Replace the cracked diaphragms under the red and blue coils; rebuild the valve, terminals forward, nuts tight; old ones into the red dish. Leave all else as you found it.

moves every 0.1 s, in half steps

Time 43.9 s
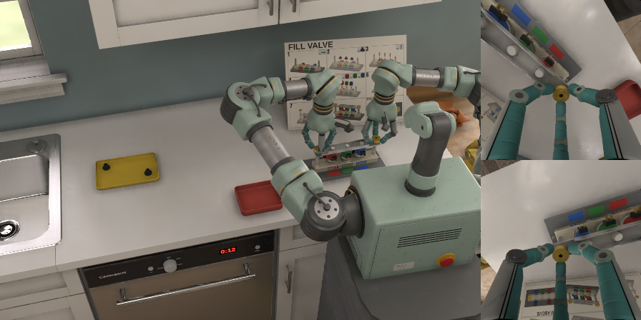C543 R603799595500600500416500554026t500480647i519511647m482511647e672744582 L556798584500600500498500400026t500521647i518490647m481489647e497728548

R501498496500446500500t500506500i495497500m505497500 L501496496500446500500t500495500i495503500m501501499
R500496498500402500500t500502499i499499499m502499499 L501498496500404500500t500497499i496502498m505503498
R500498498500370500500t500507496i492495495m511495494 L500498498500372500500t500491495i488506493m513508493
R500498498500360500500t500513492i484490490m519491489 L500498498500360500500t500489494i484508491m517511491
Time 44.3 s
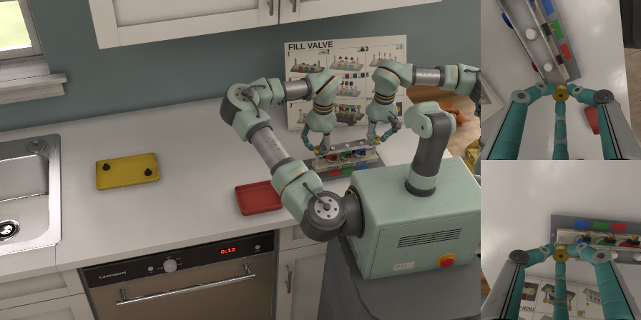C543 R603799594500600500400500510023t500481647i517510647m482509647e672741581 L556798583500600500544500410022t500519647i517491647m483489647e496730548

R498496498500358500500t500517491i480489488m523488487 L500496498500356500500t500488494i483509490m518512490
R498496498500356500500m522489487 L501496496502356500500t500487493i482510489m519512489e497524506
R498494498500356500500 L501496496502356502500t500485492i480511488m520513487
R498494498500356500500 L501496496500356500500
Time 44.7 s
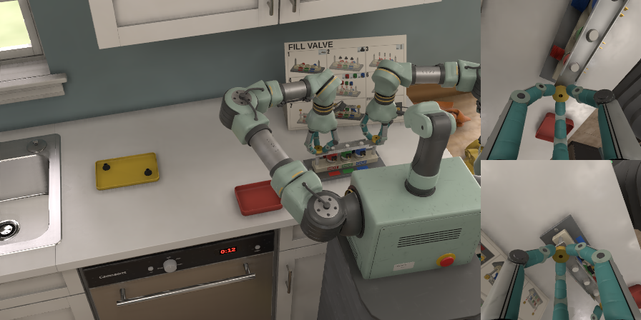C543 R603799595500600500428500430020t500482646i516508646m483509646e672737580 L556799584500600500597500475021t500518646i516491646m484490647e495733548

R499494496500356500500i481491489 L501496496500356500500t500486493m520514488
R499496496500356500500 L500496498500356500500
R499494496500356500500 L501496496500356500500
R499494496500356500500 L501496496500356500500e501532508
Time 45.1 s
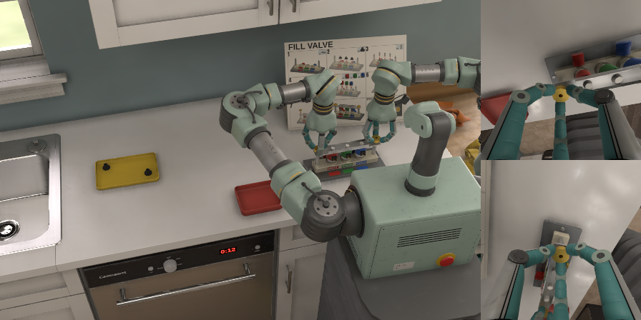C543 R603799595500600500496500400020t500482646i516508646m483509646e671733580 L556799584500600499587500549021t500518646i516491646m484490646e495737549

R499494494500356500500 L501496496502356500500
R499494494500356502500 L502496498500356502500
R499496494500356500500 L502496498500358502500
R499496494500356500500 L502496498500358500500
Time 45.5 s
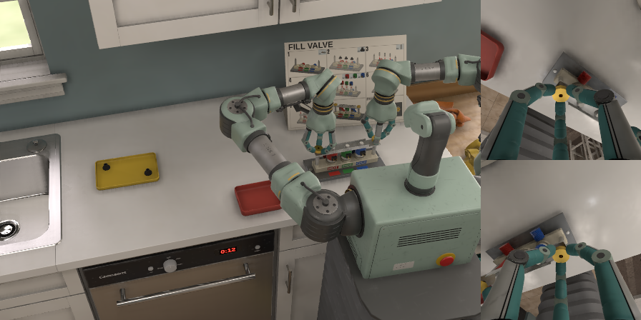C543 R603799595500600500581500441020t500482646i516508646m484509646e671730579 L556799584500600499508501600021t500518646i516491646m484490646e494742550

R501494494500356500500i480492489m521488487 L501496496502356500500
R501494494500356500500 L500496498502356500500m518514488
R501496494500356500500 L500496498500356502500e508538510
R501496494500358500500 L500496498500356500500
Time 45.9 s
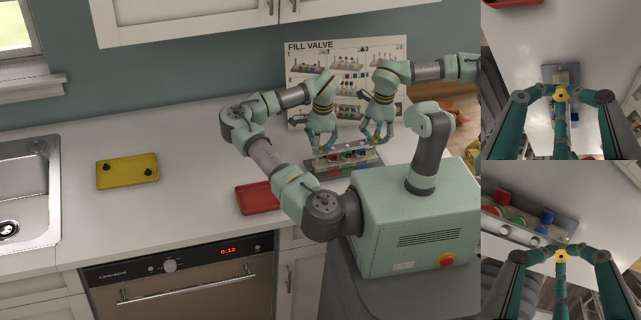C543 R602799595500600500597500524020t500483646i516509646m483509646e670727578 L556798584500600500429500570021t500518646i516491646m484490646e494748551

R501496496500358500500 L500496498500356500500
R501496496500356500500 L501496496500356500500
R503496496500356500500 L502496498500356502500
R503496496500356500500 L502498498500356502500
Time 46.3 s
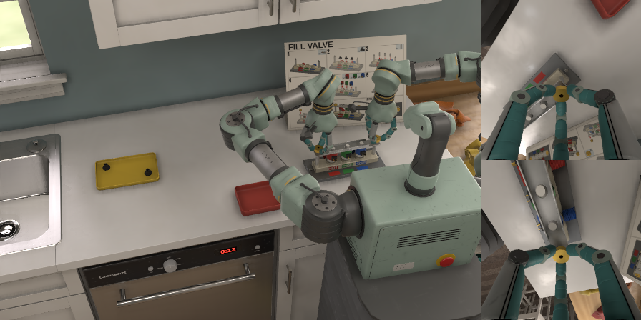C543 R602799594500600500544500590020t500483646i516509646m483510646e670725577 L556798583500600500400500490021t500519646i515491646m483491646e495754552

R502496498500356498500 L500498498500358500500
R500498498500364498500 L500498498500366500500
R500496498500406500500 L501494496500406500500
R500492498500452500500i480493489 L501492496500450500500t500485493i482512489m520512488
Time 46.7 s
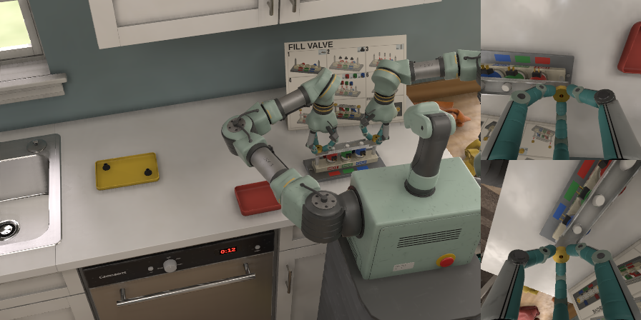C543 R602798594500600500467500594020t500483646i516509646m483510646e669723577 L556798584500600500437500423020t500519646i515491646m483491646e497760553

hold
Rt500510496i486496494m515490492 Lt500489495i489509493m514509492
hold
Rm517490491
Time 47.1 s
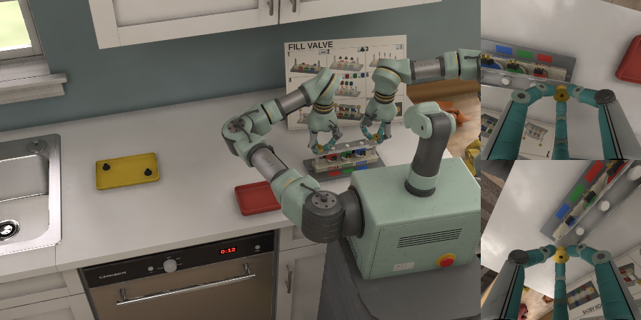C543 R603798594500600500461500592021t500483646i515510646m482509647e669723577 L556798583500600500443500418021t500519646i515491646m483491646e497760553

Ri487494494m518491491
R501494496 L500496498
R503486496500506500500 L498486498500502500500
R507478497500514500500t500511495i486494493m519491490 L496476497
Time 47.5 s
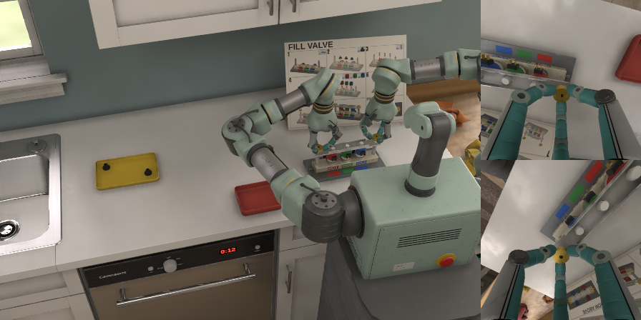C543 R603797594500600500462500592021t500483646i515510646m482509647e669723577 L556797583500600500442500418021t500519646i515491646m483491646e497759553

R514476498500538500500 L486474498500504500500
R525480498500566500500 L476480496500506500500
R537488498500594500500 L464490498500510500500
R547496500500612500500 L456498496500512500500
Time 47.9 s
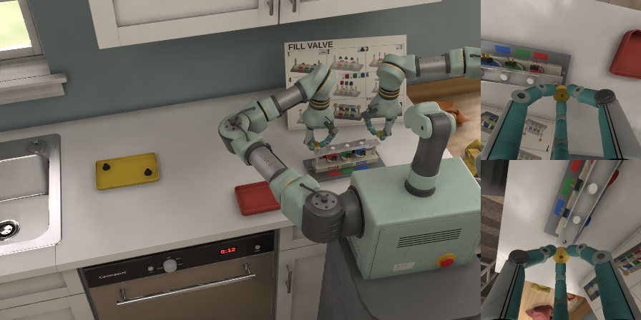C543 R606794595500600500495500600021t500483646i515510646m482510647e673721575 L552794583500600500439500420021t500519646i515491646m483491646e494756551

R555506499500622500500t499512494i484492492m521489488 L446508497500514500500
R563516499500626500500t499514493i482491490m523488487 L440516496500514500500
R569528500500628500500t499515493i481491490m524488486 L434526497500514500500
R571538498500628500500t499515493 L432536496500512500500
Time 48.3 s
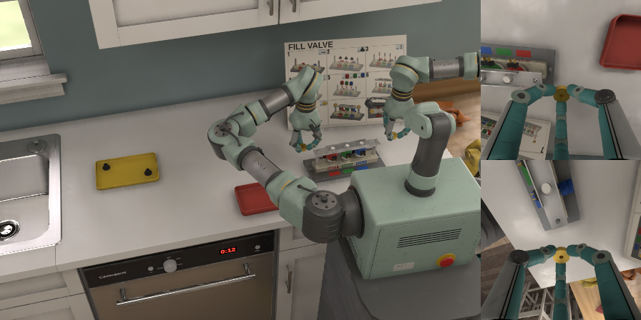C543 R615796595500600500557500582020t500483646i515510646m483510647e683725573 L543796583500600500434500425021t500519646i515491646m483491646e486757545

R567546500500628500500t499514493m523488487 L434546497500512500500
R561550498500628498500t499514493i481491489 L440552498500512502500
R549554498500628498500 L450554497500514502500
R539554499500628498500 L462552497500514500500
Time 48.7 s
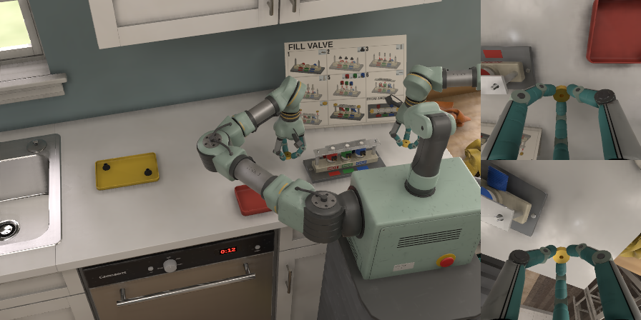C543 R628806595500600500600500509020t500484646i515510646m483510647e693733572 L531806583500600499427499431021t500519646i515491646m483491646e479762538

R527550499500622500500 L474548498502512500500
R517544497502610500500e512538502 L482544497502510500500e494536487
R511536498502586500500 L490536496500508500500
R505528497500560500500 L496530497500506500500i489509494m514509493
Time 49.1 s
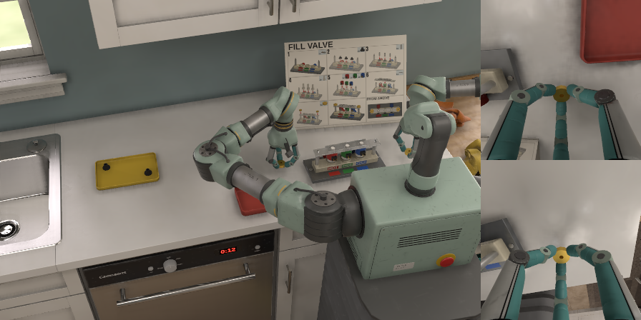C543 R631814595500600500583500445020t500484646i515510646m483510647e696740572 L527814583500600500423500436021t500519646i515491646m483491646e477768535

R502516498500532500500 L498518498
R500506498500514500500t499511495i484493492m520489489
Rt499509496i487495494m518491490
Rt499509496
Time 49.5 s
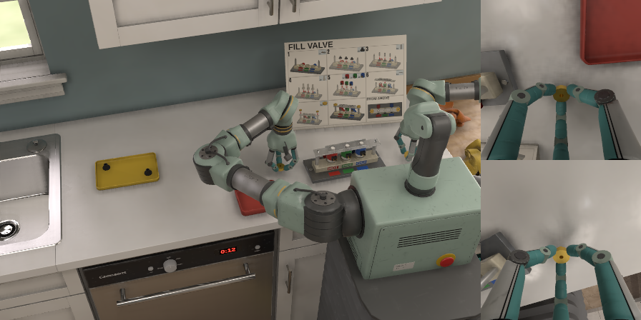C543 R632817595500600500574500433021t500483646i515510646m483510647e696742572 L527817583500600500422500437021t500519646i516492646m483491647e477769535

Rt499509496m519490489
R500500498t499509496 L500498498
R500508498 L502506500
R500518500 L502516500
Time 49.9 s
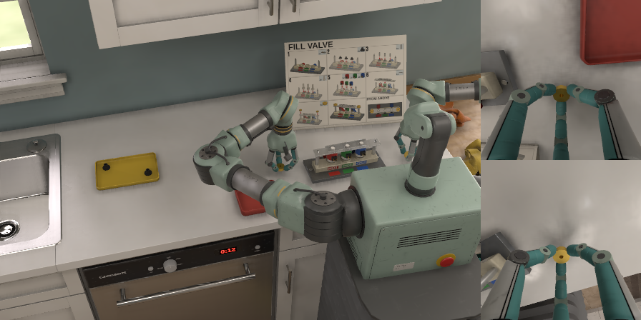C543 R632817595500600500574500433021t500483646i516510646m483510647e696742572 L527817583500600500422500437021t500519646i516492646m483491647e477770535

R500524500 L502522500
R500524498 L502522500
R500516498
hold
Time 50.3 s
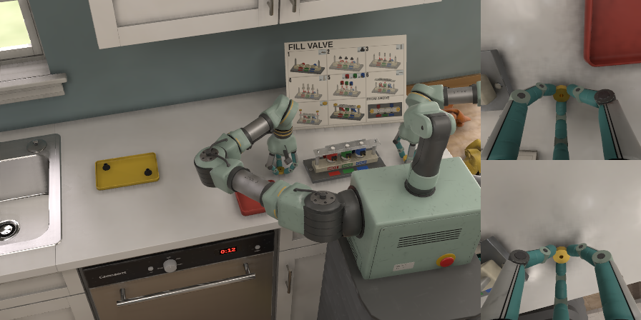C543 R631822596500600500575500433021t500483646i516510646m483510647e696745573 L527821584500600500422500437021t500519646i516492646m483491647e478772535

L501498496
Rt499510495i486494493m520490488
Rt499510495
Rt499508497i489495495m516492492 Lt500491496i491507495m510508494
R500498498t500503499i496499499m505497498 Lt500497499i497502499m503503499
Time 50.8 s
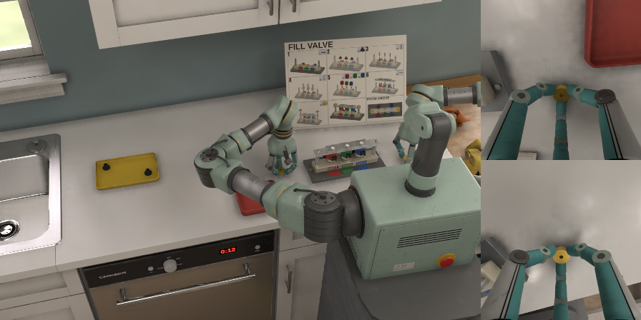C543 R631822596500600500575500433021t500483646i516510646m483510646e696745573 L527821583500600500422500437022t500520646i516492646m483491647e478772535

Rt500499500i501501500m499500500 L500496498t500501500i501500500m499500500
Rt500498500i502501500m498501500 Lt500502500i502499500m498499500
Rt500497500i503502500m498502500 Lt500503500i503498500m498498500
Rt500496500i503502500m497502500 Lt500504500i503498500m497498500
R499492496t500487500i510506500m490506500 L500494498t500506500i506496500m494496500
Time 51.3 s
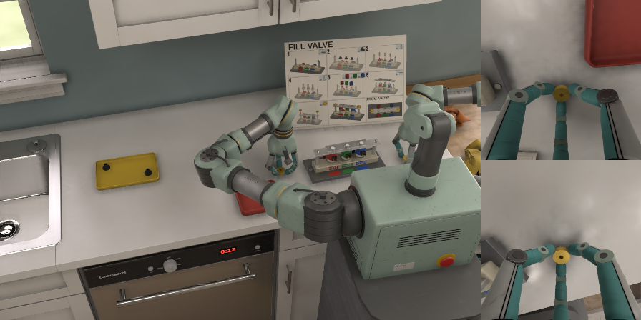C543 R631822596500600500575500433028t500479647i519512646m480512647e696745573 L527821583500600500422500437029t500523646i519490647m481489647e478772535

R499474496t500480500i517509500m484509500 L500480498t500504500
R496452497500502500500m487507500 L501462496
R486426498500510500500 L505450493t500501500m499499500
R468406494500518500500 L510444488500502500500
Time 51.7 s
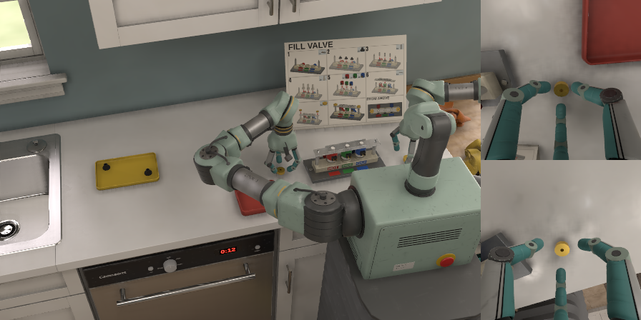C543 R631815595500600500573500432064t500460647i534520646m465520647e696741572 L527816583500600500422500437039t500527646i524487647m476486647e477769535

R437398489500528500500 L518442481i500499500
R407402484500534500500 L525440476
R380416479500536500500 L530438469500502500500
R366432479500538500500 L532438467
